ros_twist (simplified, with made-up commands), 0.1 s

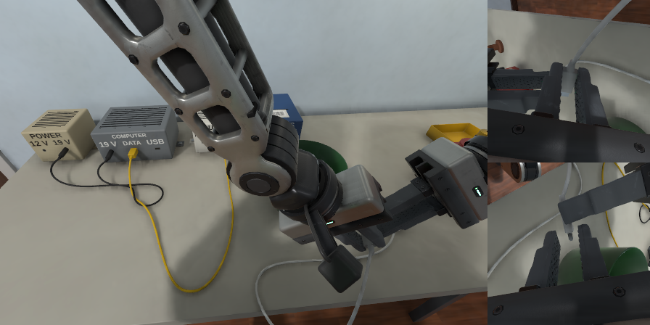R 346 -133 924, -26 68 -69, 0 71 70, 21. L 318 -112 916, 15 -70 -70, 0 71 -71, 15. Base. Head 12 41. Camera 123 18 1196, 74 16 -65, 21 -98 0

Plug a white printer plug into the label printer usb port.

right_twist: {linear: {x: 0.072, y: -0.114, z: 0.053}, angular: {x: -0.17, y: 0.14, z: -0.18}}
right_gripper: {position: 0.021}
left_twist: {linear: {x: 0.011, y: 0.163, z: -0.040}, angular: {x: 0.13, y: 0.03, z: 0.04}}
left_gripper: {position: 0.000}
cmd_vel: {linear: {x: 0.000, y: 0.000}, angular: {z: 0.00}}
head: {pan: 0.00, tilt: 0.00}
